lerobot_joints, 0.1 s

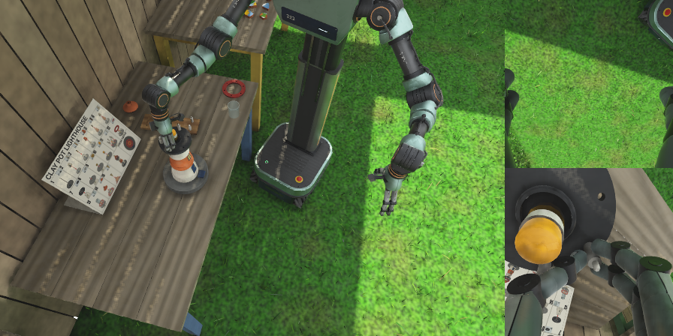R joints 55 5 39 10 -85 -67, 709 -261 315, 17 11 -98, 44 88 17, 2, tips 0 -10 146, 12 10 147, -12 8 147. L joints 15 50 88 51 -103 33, 466 511 338, 1 -1 -100, -83 -56 0, 126, tips 0 79 143, 12 -78 144, -12 -78 144. Torso joints 882. Base. Camera 1168 414 1444, -42 -26 -87, -54 84 0
{"right_j1.pos": 55.1, "right_j2.pos": 4.8, "right_j3.pos": 39.1, "right_j4.pos": 9.5, "right_j5.pos": -84.6, "right_j6.pos": -66.5, "right_grip.pos": 1, "right_thumb_x.pos": 0.0, "right_thumb_y.pos": -9.7, "right_thumb_z.pos": 145.6, "right_index_x.pos": 11.5, "right_index_y.pos": 10.4, "right_index_z.pos": 146.7, "right_middle_x.pos": -11.5, "right_middle_y.pos": 8.3, "right_middle_z.pos": 146.5, "left_j1.pos": 14.5, "left_j2.pos": 50.1, "left_j3.pos": 88.5, "left_j4.pos": 50.6, "left_j5.pos": -103.0, "left_j6.pos": 33.0, "left_grip.pos": 100, "left_thumb_x.pos": 0.0, "left_thumb_y.pos": 79.2, "left_thumb_z.pos": 142.9, "left_index_x.pos": 11.5, "left_index_y.pos": -78.0, "left_index_z.pos": 144.2, "left_middle_x.pos": -11.5, "left_middle_y.pos": -77.9, "left_middle_z.pos": 144.1, "t1.pos": 881.5, "forward.pos": 0.0, "left.pos": 0.0, "turn_left.pos": 0.0}

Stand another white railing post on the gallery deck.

{"right_j1.pos": 55.1, "right_j2.pos": 4.8, "right_j3.pos": 38.9, "right_j4.pos": 9.5, "right_j5.pos": -84.5, "right_j6.pos": -66.5, "right_grip.pos": 0, "right_thumb_x.pos": 0.0, "right_thumb_y.pos": -9.7, "right_thumb_z.pos": 145.6, "right_index_x.pos": 11.5, "right_index_y.pos": 10.4, "right_index_z.pos": 146.8, "right_middle_x.pos": -11.5, "right_middle_y.pos": 8.3, "right_middle_z.pos": 146.6, "left_j1.pos": 14.6, "left_j2.pos": 50.1, "left_j3.pos": 88.4, "left_j4.pos": 50.5, "left_j5.pos": -103.1, "left_j6.pos": 33.0, "left_grip.pos": 100, "left_thumb_x.pos": 0.0, "left_thumb_y.pos": 79.7, "left_thumb_z.pos": 142.9, "left_index_x.pos": 11.5, "left_index_y.pos": -77.6, "left_index_z.pos": 144.8, "left_middle_x.pos": -11.5, "left_middle_y.pos": -77.5, "left_middle_z.pos": 144.7, "t1.pos": 881.5, "forward.pos": -0.1, "left.pos": 0.0, "turn_left.pos": 0.0}
